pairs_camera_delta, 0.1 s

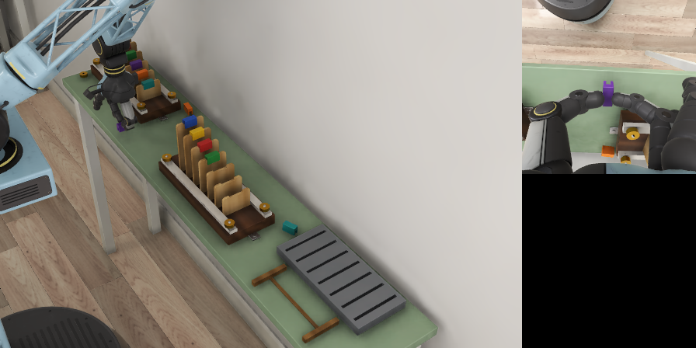R -412 -152 2125, 0 77 64, -57 -52 64, 10, tips 0 -19 158, 30 117 163, 0 14 160, -30 117 163. Base. Camera 1284, 0 -77 -63

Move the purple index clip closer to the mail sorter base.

position x=+32 y=+28 z=-17 rotation rx=-0.4 ry=-0.1 rz=+0.0 grip=-10 thumb thumb_x=+0 thumb_y=+4 thumb_z=-1 index index_x=+0 index_y=-1 index_z=+1 middle middle_x=+0 middle_y=-5 middle_z=-2 ring ring_x=+0 ring_y=+0 ring_z=+1 | base forward=+0 left=+0 turn_left=+0.0
